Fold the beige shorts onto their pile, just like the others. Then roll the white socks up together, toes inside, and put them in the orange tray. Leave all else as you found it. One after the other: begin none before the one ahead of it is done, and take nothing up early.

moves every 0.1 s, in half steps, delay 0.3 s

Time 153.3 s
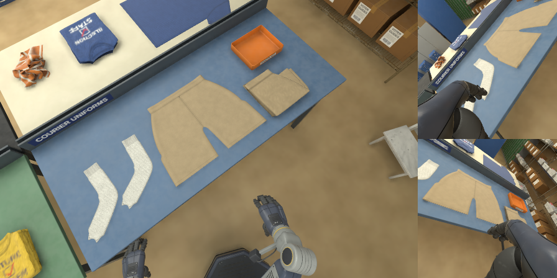C571 R547717249500600500475500597096t515488623i521606624m504606625r487607622l472604602e522713177 L440739213500600500525500403096t515512623i521394624m504394625r487393622l472396602e421735131

B524503500
B531504501
B536505501
B540505500
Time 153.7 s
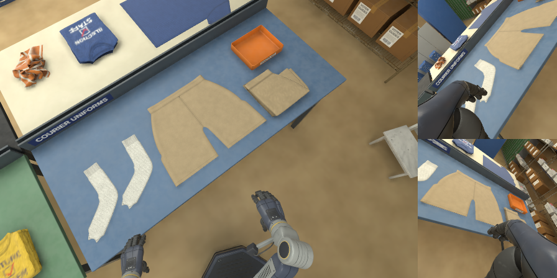C571 R544717256500600500475500597096t515488623i521606624m504606625r487607622l472604602e519713184 L437739220500600500525500403096t515512623i521394624m504394625r487393622l472396602e418735138

B545506500
B549506501
B553507501
B556507501
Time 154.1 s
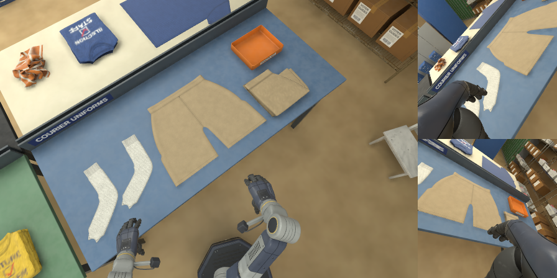C571 R538717270500600500475500597096t515488623i521606624m504606625r487607622l472604602e514713195 L431739234500600500525500403096t515512623i521394624m504394625r487393622l472396602e414735150

B558507501
B560507501
B561508500
B562508500
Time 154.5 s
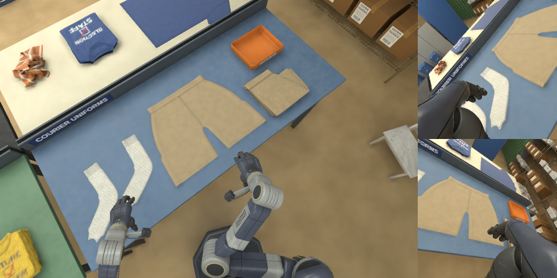C571 R528717296500600500475500597096t515488623i521606624m504606625r487607622l472604602e503713223 L421739259500600500525500403096t515512623i521394624m504394625r487393622l472396602e403735177

B561508501
B561508501
B559508501
B557507501
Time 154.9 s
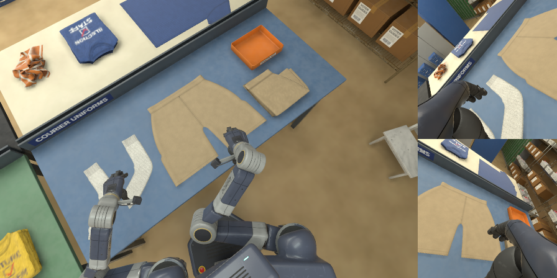C571 R518717321500600500475500597096t515488623i521606624m504606625r487607622l472604602e493713248 L411739284500600500525500403096t515512623i521394624m504394625r487393622l472396602e393735202

B554507501
B551507500
B547506500
B543505500
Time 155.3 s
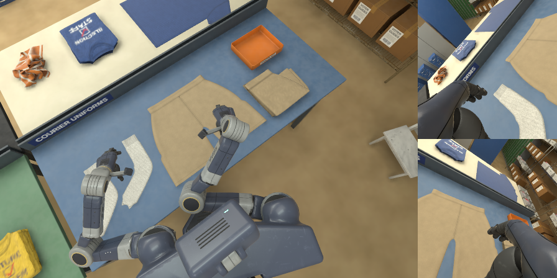C571 R508717345500600500475500597096t515488623i521606624m504606625r487607622l472604602e483713271 L401739307500600500525500403096t515512623i521394624m504394625r487393622l472396602e383735225

B538505501
B532504501
B527503500
B521503500
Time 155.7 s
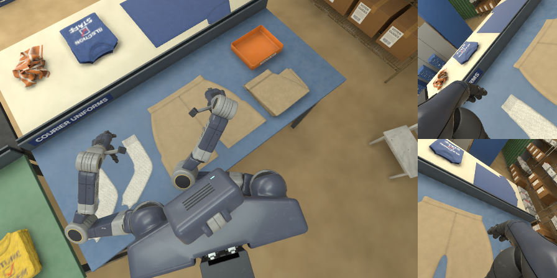C571 R500717363500600500474500597096t515488623i521606624m504606625r487607622l472604602e476713289 L394739325500600500526500403096t515512623i521394624m504394625r487393622l472396602e376735243

B515502500
B509501500
hold
hold
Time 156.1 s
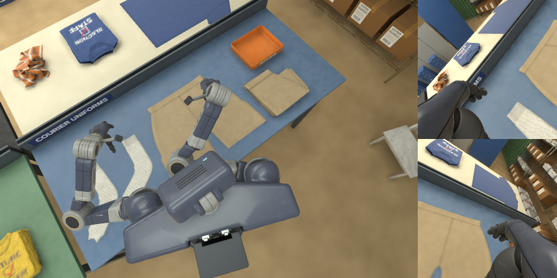C571 R497717372500600500474500597096t515488623i521606624m504606625r487607622l472604602e472713298 L390739334500600500526500403096t515512623i521394624m504394625r487393622l472396602e372735252

hold
R503498501
R503494505503500501500
R506486510509502504500e503506512
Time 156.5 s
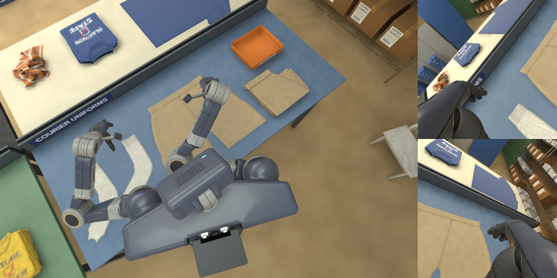C571 R497717372500600500474500597096t515488623i521606624m504606625r487607622l472604602e472713299 L390738334500600500526500403096t515512623i521394624m504394625r487393622l472396602e372735253

R508476514515502505500e503516521
R509468516520502507500e504518523
R511458519527502507500e505522527
R512448521532500507500e509526534
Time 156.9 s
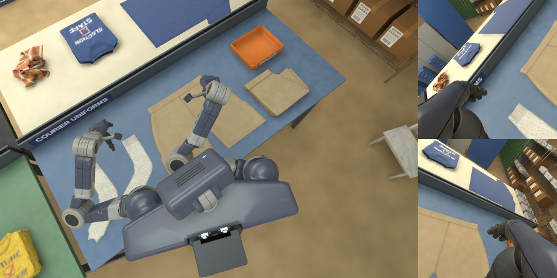C571 R497714375498600506475494597096t515488623i521606624m504606625r487607622l472604602e473714302 L390739335500600500526500403096t515512623i521394624m504394625r487393622l472396602e372735253

R511438519536498507500e512526540
R507430517541496506500e517532548
R503424510547494505500e520540551
R497420499549490501500e526544557
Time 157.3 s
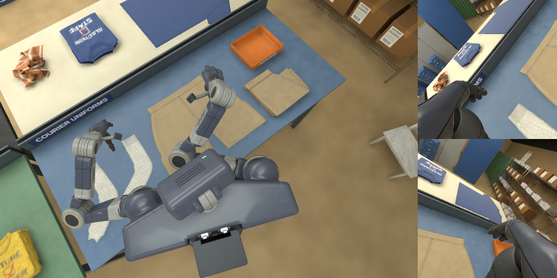C571 R499703380494595529476470592096t515488623i521606624m504606625r487607622l472604602e474719309 L390739335500600500526500403096t515512623i521394624m504394625r487393622l472396602e372735253

R487418489554486496500e532540555
R475422477553480492500e535544556
R463432464554476485500e542546556
R448446451552470479500e551546558
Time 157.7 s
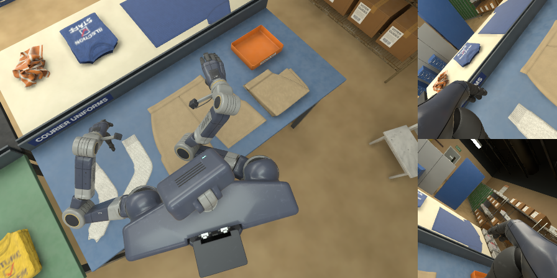C571 R497685382491578561470439573096t515488623i521606624m504606625r487607622l472604602e480727321 L390739335500600500526500403096t515512623i521394624m504394625r487393622l472396602e372735253

R432468440549464473500e555550554
R421494428545460469500e564548553
R414522421539456463500e569546550
R413554414533452457500e571548542
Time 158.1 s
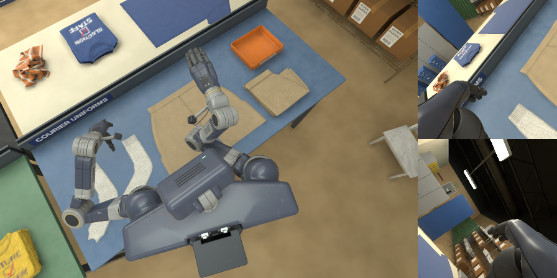C571 R487673375486554583450424542096t515488623i521606624m504606625r487607622l472604602e488734330 L390739335500600500526500403096t515512623i521394624m504394625r487393622l472396602e372735253

R416584408525450453500e569546534
R419600406518448452500e570536533
R423602408508448458500e571518535
R429602414495450464500e567502535
